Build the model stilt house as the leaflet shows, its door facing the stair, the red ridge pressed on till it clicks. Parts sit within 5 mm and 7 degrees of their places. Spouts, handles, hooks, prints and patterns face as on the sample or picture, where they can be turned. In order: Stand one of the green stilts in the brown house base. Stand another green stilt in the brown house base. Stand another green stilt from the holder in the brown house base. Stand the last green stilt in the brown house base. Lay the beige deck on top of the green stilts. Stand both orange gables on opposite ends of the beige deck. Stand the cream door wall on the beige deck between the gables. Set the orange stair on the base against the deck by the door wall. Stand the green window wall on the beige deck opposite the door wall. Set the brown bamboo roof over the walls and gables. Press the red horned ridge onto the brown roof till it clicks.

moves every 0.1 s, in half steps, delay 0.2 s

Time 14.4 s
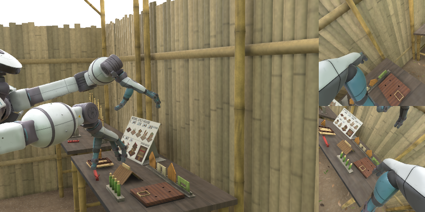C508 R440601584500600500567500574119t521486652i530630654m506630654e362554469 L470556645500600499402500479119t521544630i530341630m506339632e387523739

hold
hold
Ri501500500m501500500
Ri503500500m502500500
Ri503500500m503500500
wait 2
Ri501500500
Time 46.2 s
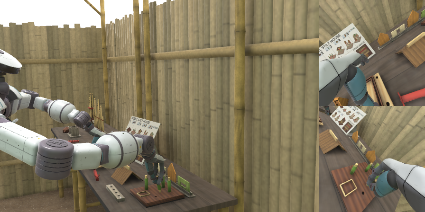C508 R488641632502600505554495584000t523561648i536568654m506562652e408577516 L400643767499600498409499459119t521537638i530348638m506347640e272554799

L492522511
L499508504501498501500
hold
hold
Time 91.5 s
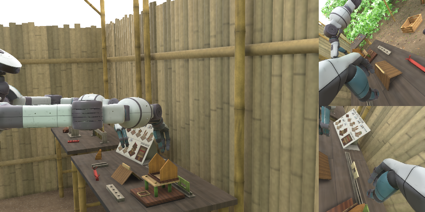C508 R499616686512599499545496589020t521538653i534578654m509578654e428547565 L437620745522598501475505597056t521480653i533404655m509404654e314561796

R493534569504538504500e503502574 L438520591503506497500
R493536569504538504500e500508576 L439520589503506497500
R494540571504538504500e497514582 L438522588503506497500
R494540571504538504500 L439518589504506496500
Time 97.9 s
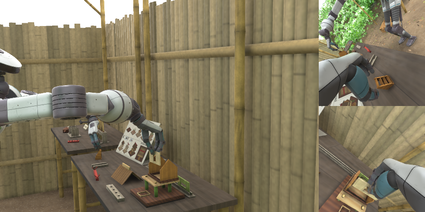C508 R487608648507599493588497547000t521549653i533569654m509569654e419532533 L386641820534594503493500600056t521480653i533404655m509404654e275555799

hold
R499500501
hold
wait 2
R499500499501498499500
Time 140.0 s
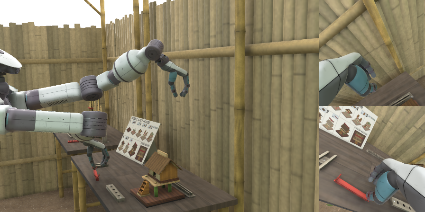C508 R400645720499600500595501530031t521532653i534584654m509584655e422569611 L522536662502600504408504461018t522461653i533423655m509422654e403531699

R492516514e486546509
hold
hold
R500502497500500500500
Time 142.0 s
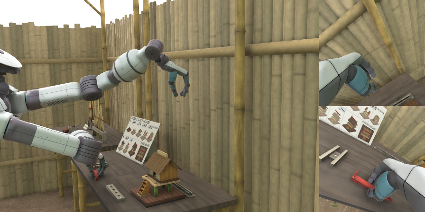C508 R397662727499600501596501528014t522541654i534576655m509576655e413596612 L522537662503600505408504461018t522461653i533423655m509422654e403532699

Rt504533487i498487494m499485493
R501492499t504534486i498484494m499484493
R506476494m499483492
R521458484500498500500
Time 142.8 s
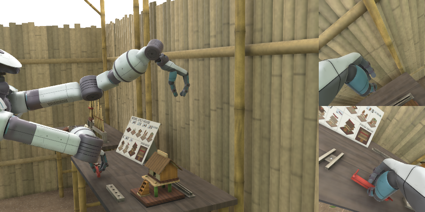C508 R403653722499600501596501529011t522544653i534575654m509575654e419589604 L522537662503600505408505461018t522461653i533423655m509422654e403531699

R576442443499496501500e525456424
R576444443500496500500e521456422
R576446443500496500500e517460424
R578446442500496500500e514460426
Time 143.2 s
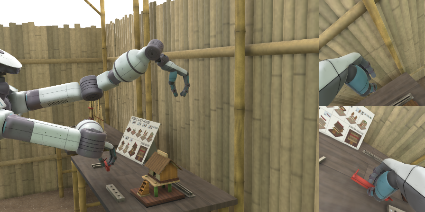C508 R419641710499600500595501532011t522544653i534575654m509575654e424580588 L522537662503600505408505461018t522461653i533423655m509422654e403531699

R579446443500496500500e510460428
R579446443500496500500e507462431
R578446442e504462431
R578450442499496501500e501466434
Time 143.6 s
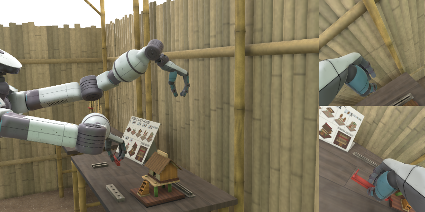C508 R435629698499600501594501535011t522544653i534575654m509575654e426571572 L522537662503600505408505461018t522461653i533423655m509422654e403531699

R581448442500496500500e499466436
R581452442500496500500e496468439
R579452441500496500500e494470441
R581454439500496500500e493472445
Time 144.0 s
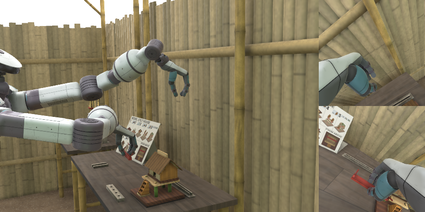C508 R452618686499600500593501538011t522544653i534575654m509575654e426564558 L522537662503600505408505461018t522461653i533423655m509422654e403532699

R581456439500496500500e493474451
R582456441e491476455
R582460441500496500500e491480458
R583462439e490482459
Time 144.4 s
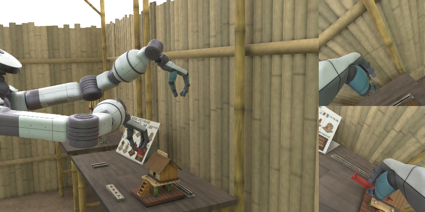C508 R469609674498600500591501541011t522544653i534575654m509575654e425559548 L522537662503600505408505461018t522461653i533423655m509422654e403532699

R585468438500496500500e491486466
R582476438500496500500e491488472
R578488442501496499500e493496476
R562500455
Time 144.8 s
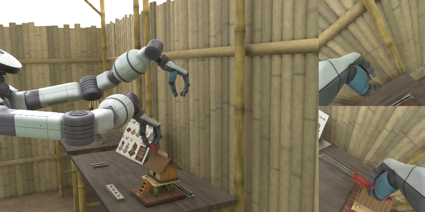C508 R487601661498600500590502543011t522544653i534575654m509575654e423555541 L522537662503600505408505461018t522461653i533423655m509422654e403532699

R538516470499498499500
R520518486499498499500
R508512494
L499500501
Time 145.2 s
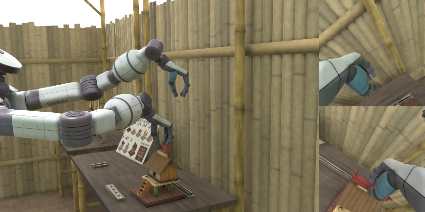C508 R498602652499600500589501545011t522544653i534575654m509575654e422556538 L522537662503600505408505461018t522461653i533423655m509422654e403532699

hold
hold
hold
R496502499501498499500
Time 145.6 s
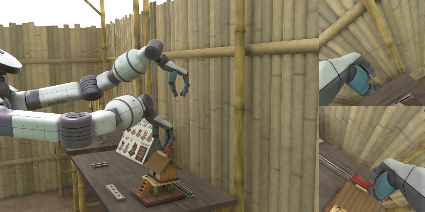C508 R498603652499600500589501545011t522544653i534575654m509575654e422557538 L522537662503600505408505461018t522461653i533423655m509422654e403532699

R493502496501496496500
R494502497
hold
R499500501
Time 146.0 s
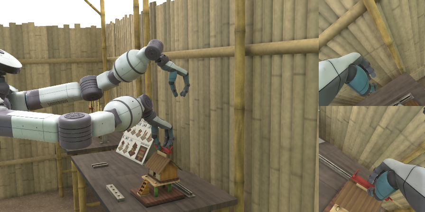C508 R498604651501600501588499547011t522544653i534575654m509575654e421557536 L522537662503600505408504461018t522461653i533423655m509422654e403532699

hold
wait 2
R497502500
R497504500500500497500
R500510500
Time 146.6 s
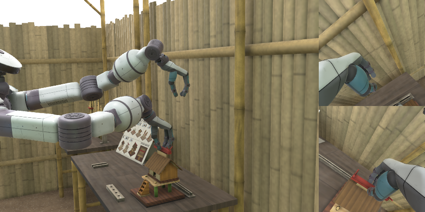C508 R497604651501600501588499547011t522544653i534575654m509575654e421557536 L522537662503600505408504461018t522461653i533423655m509422654e403532699

R500514500
R500518500
R500520500
R500522500
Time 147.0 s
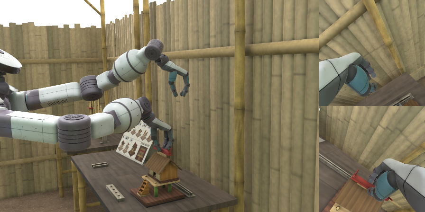C508 R497606651502600501588498547011t522544653i534575654m509575654e421559536 L522537662503600505408504461018t522461653i533423655m509422654e403532699

R500518500
R499518499
Rt503531487i497484494
hold
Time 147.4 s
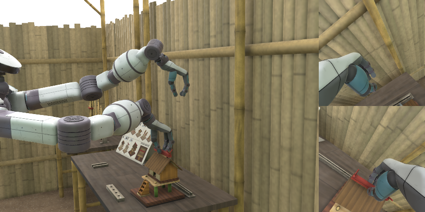C508 R497608651503600501588497547010t522544653i534575654m509575654e421560536 L521537662503600505408505461018t522461653i533423655m509422654e403532699

hold
hold
hold
R500510500t502516495i499492498m499491497 L486502517
R500504500t500499500i500499500m500499500 L468504535
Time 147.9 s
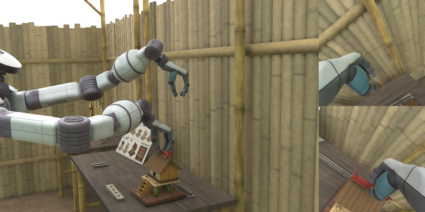C508 R497608652503600501588497547010t522544653i533575654m509575654e421560536 L521537662503600505408505461018t522461653i533423655m509422654e403532699

R500504500i500501500m500501500e501492501 L451506558
L436506569
Rt500500499i500501500 L428508575
R499498499i500501500m500501500 L425508575
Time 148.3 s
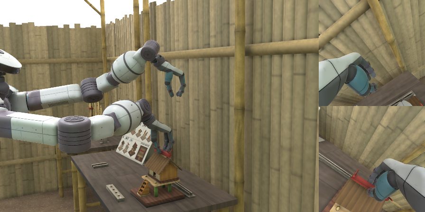C508 R498608652502600501588498547014t522542653i533577654m509576654e421559536 L514538670504600505408505461018t522461653i533423655m509422654e400539716

R499480499t500495500i500505500m500505500 L425506575e461528596
R500458500t500492501i500506500m500506500 L424508576e456526592
R499436499t500494501 L422506578e452526588
R494424494i500502500m500501500 L424506576e452522582
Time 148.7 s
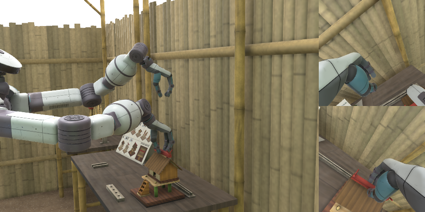C508 R497606651502600501588498547020t521539652i533580654m509580654e421558536 L499539686504600505408506461018t522461653i533423655m509422654e392546736

R476434482t500496500i500504500m500503500 L429508574
R463448469t500493500i500507500m500506500 L438508565
R452464458t500490500i500510500m500509500 L451504550
R446478455t500489500i500510500m500510500e474486443 L465502533
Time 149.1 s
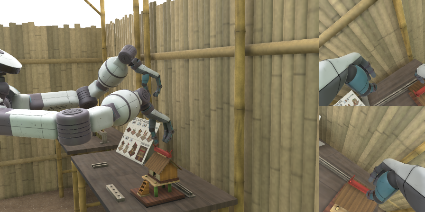C508 R494592649502600501588498547031t521533653i533585654m509584654e420552532 L483541702504600505408505461018t522461653i533423655m509422654e381551752

R456490462t500488500i500511500m500511500 L482502516
R472496475t500490500i500508500m500509500
R486504489500500503500i500504500
R496502496
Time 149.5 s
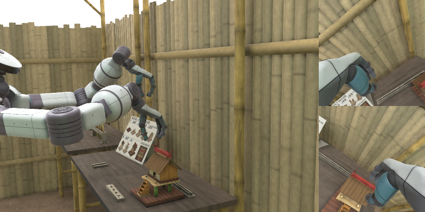C508 R484587641503600501588497547057t521520653i534598655m509597655e415550522 L477541708504600505408505461018t522461653i533423655m509422654e378553757

hold
hold
hold
hold
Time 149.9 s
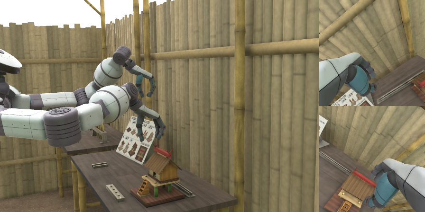C508 R483588640502600501588498547064t521516653i534600655m509600655e415550521 L477541708503600505408504461018t522461653i533423655m509422654e378552757

hold
hold
hold
hold
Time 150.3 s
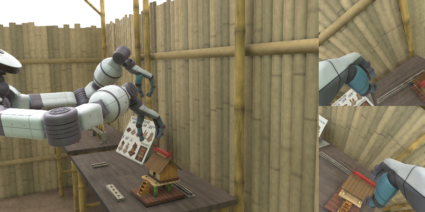C508 R483588640502600501588498547064t521516653i534600655m509600655e415550521 L477541708503600505408504461018t522461653i533423655m509422654e378552757

hold
hold
hold
hold
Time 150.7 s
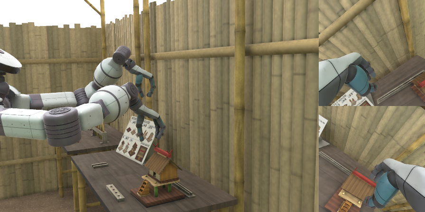C508 R483588640502600501588498547064t521516653i534600655m509600655e415550521 L477541708503600505408504461018t522461653i533423655m509422654e378552757

hold
hold
hold
hold
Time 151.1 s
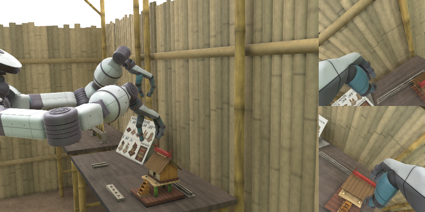C508 R483588640502600501588498547064t521516653i534600655m509600655e415550521 L477541708503600505408504461018t522461653i533423655m509422654e378552757

done
